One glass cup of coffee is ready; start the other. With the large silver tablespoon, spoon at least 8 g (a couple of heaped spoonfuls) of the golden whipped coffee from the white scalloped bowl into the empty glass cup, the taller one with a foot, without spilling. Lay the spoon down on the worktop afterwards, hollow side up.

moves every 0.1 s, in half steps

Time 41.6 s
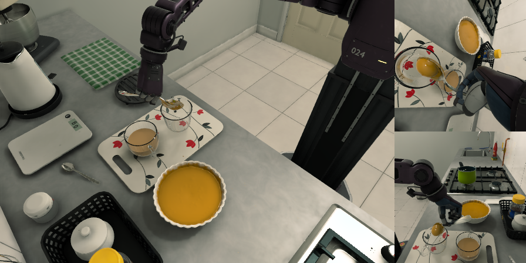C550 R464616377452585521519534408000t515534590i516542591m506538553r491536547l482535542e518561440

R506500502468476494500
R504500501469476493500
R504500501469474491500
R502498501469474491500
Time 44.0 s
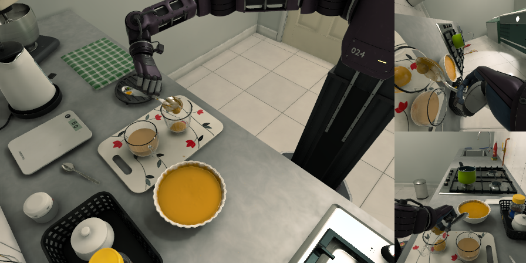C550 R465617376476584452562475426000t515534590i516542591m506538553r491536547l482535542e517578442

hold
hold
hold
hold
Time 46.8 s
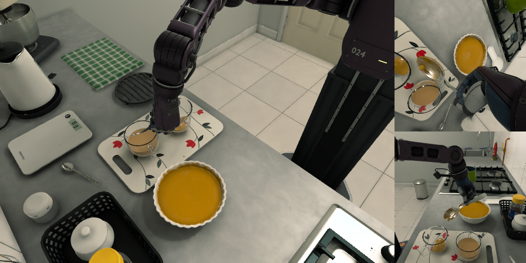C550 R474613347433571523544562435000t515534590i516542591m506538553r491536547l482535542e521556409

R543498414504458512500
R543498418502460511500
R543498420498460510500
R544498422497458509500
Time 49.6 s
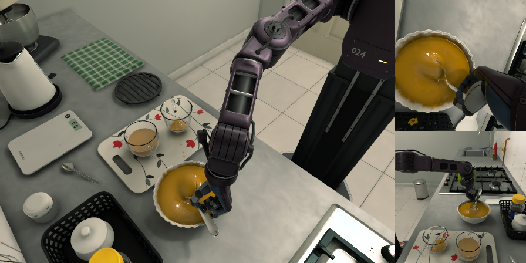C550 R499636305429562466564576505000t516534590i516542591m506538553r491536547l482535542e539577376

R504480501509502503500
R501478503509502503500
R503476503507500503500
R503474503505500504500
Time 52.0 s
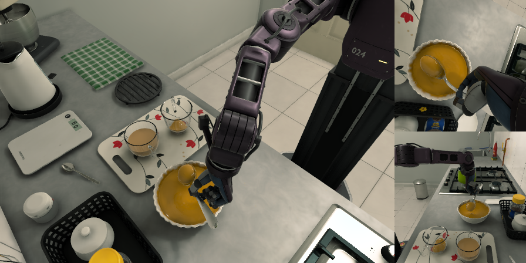C550 R498625306427562472562578511000t516534590i516542591m506538553r491536547l482535542e542571374

hold
hold
hold
hold
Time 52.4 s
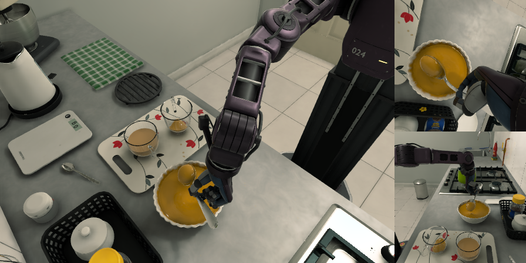C550 R498625306427562472562578511000t516534590i516542591m506538553r491536547l482535542e542571374

hold
hold
hold
hold
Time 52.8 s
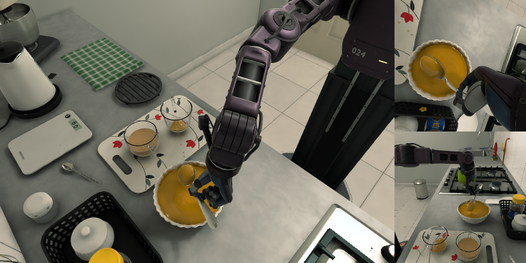C550 R498625306427562472562578511000t516534590i516542591m506538553r491536547l482535542e542571374

hold
R497492509500508500500
R486486520500518500500
R476478536498530499500
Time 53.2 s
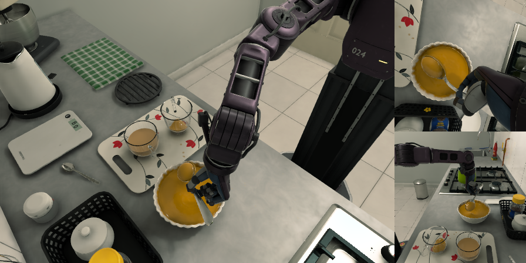C550 R496624309425562477562578506000t516534590i516542591m506538553r491536547l482535542e541570374

R469476544496538499500
R466474551496542499500
R465476553498542499500
R465478553498542499500
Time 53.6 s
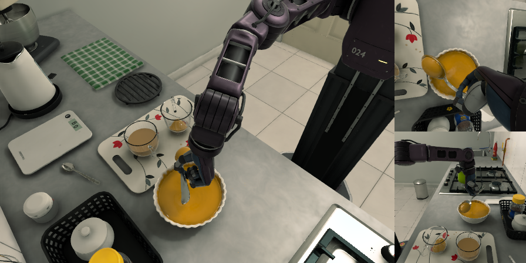C550 R489619319422562496562577487000t516534590i516542591m506538553r491536547l482535542e536566379

R465480555496542499500e480480525
R466486558496542499500
R467488560498544499500
R469490561498542499500
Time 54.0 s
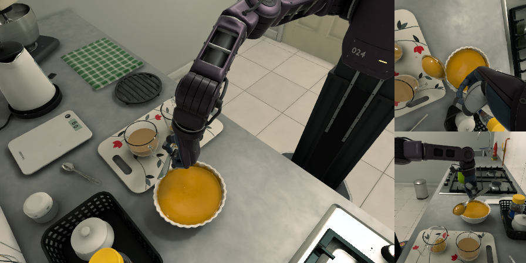C550 R482617331424563517557576468000t516534590i516542591m506538553r491536547l482535542e532563385

R466490562497542501500
R467492567497542501500
R469494567497542501500
R470496570497542501500
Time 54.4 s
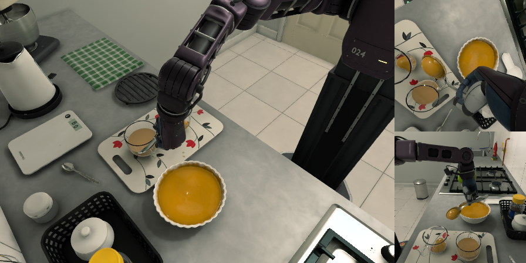C550 R475616344432563536545576452000t516534590i516542591m506538553r491536547l482535542e528561392

R472496571496542500500
R473496573496542500500
R474494576494542500500
R475496578494542500500
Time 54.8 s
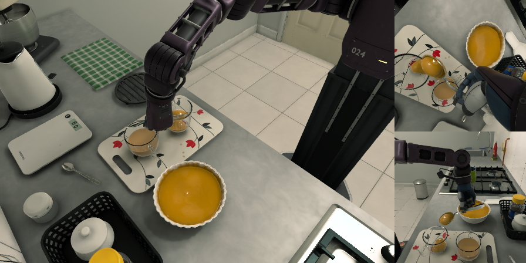C550 R470616359444565552529574439000t516534590i516542591m506538553r491536547l482535542e524560401

R476496581489540500500
R478496582483536500500
R481496578475530499500
R488496560468516501500
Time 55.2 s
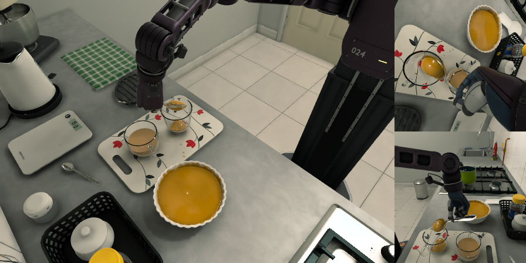C550 R466616373455570555515567427000t516534590i516542591m506538553r491536547l482535542e519557416

R498498540463500501500e490492601
R504498518461486501500
R506498507462480499500
R506498502465476498500
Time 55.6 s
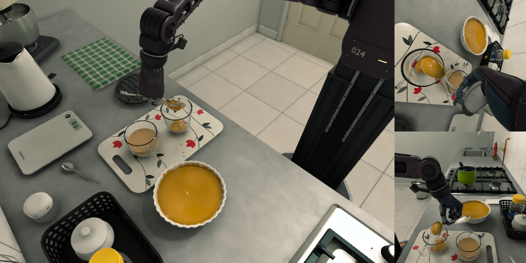C550 R465616377453582534519547414000t516534590i516542591m506538553r491536547l482535542e518557434

R506500502465476498500
R505500504465474496500
R506500502468474494500
R504498501469474493500
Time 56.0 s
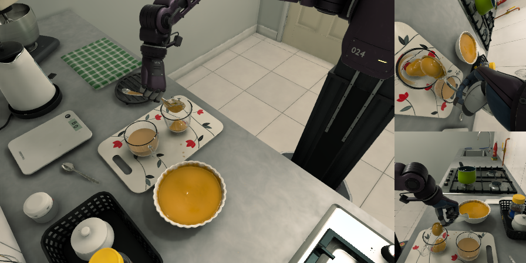C550 R466616377452588503537524410000t516534590i516542591m506538553r491536547l482535542e518563444

R504498501469474491500
R502500501468472488500
R501500503468472488500
R502500501468472488500
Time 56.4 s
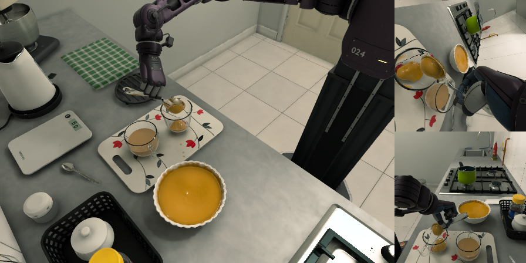C550 R466617376460589480552505415000t516534590i516542591m506538553r491536547l482535542e518569447

R502498501470472489500
R503498499474476490500
R503500499478480492500
R504500500481484493500
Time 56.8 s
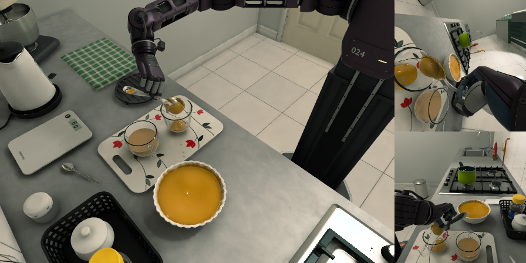C550 R466617376472585456566484426000t516534590i516542591m506538553r491536547l482535542e517574444

R504498501487488495500
hold
R504498501498498499500
hold
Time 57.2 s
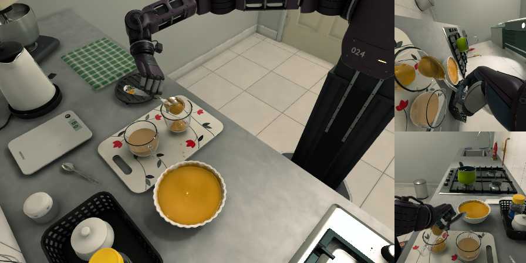C550 R466617376475584451569480430000t516534590i516542591m506538553r491536547l482535542e517576442

hold
R503498499
hold
hold
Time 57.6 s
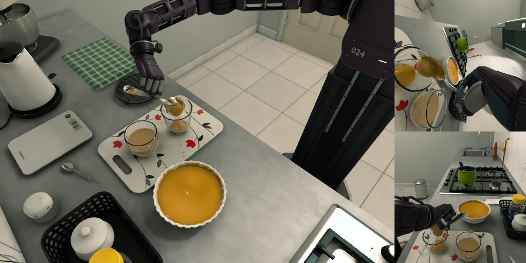C550 R466617376475584451568480430000t516534590i516542591m506538553r491536547l482535542e517576442

hold
hold
hold
hold
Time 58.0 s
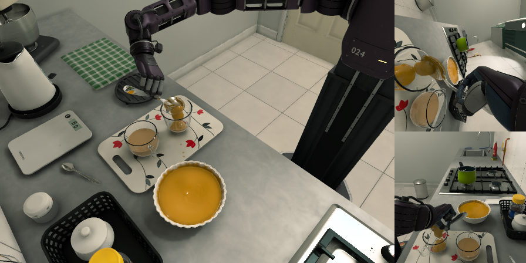C550 R466617376475584451568480430000t516534590i516542591m506538553r491536547l482535542e517576442

hold
hold
hold
hold
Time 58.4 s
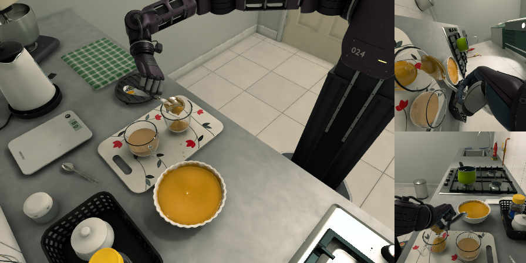C550 R466617376475584451568480430000t516534590i516542591m506538553r491536547l482535542e517576442

hold
hold
hold
hold
